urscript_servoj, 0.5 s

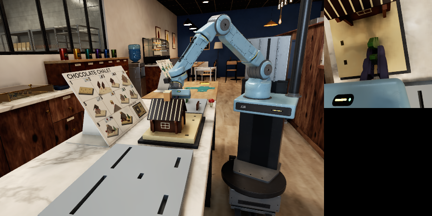R joints 27 48 -6 94 -85 -43 -110, 664 -241 897, 66 24 -71, 34 -94 0, 7. Torso joints 505. Base. Camera 1379 256 1132, -76 -59 -27, -60 80 -5
servoj([0.4786, 0.8294, -0.0983, 1.6462, -1.4836, -0.7518, -1.9169])
rq_move(229)
set_torso([0.505])
set_base([0.000, 0.000, 0.0000])

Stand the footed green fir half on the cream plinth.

servoj([0.4793, 0.8318, -0.0973, 1.6460, -1.4804, -0.7509, -1.9213])
rq_move(193)
